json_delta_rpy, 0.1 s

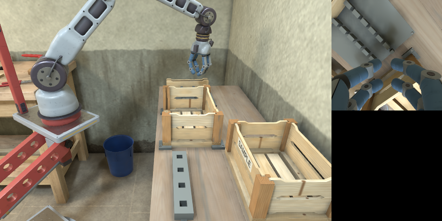R 808 -386 179, 2 8 -100, -13 -99 -8, 13, tips 18 -15 146, 18 14 146, -18 15 147, -18 -14 146. Base. Camera -168 -869 522, 73 51 -46, 57 -82 -1

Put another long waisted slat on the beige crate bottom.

{"arm": {"position": {"x": 18.1, "y": 16.5, "z": -3.7}, "rotation": {"roll": -0.2, "pitch": -0.2, "yaw": -5.6}}}
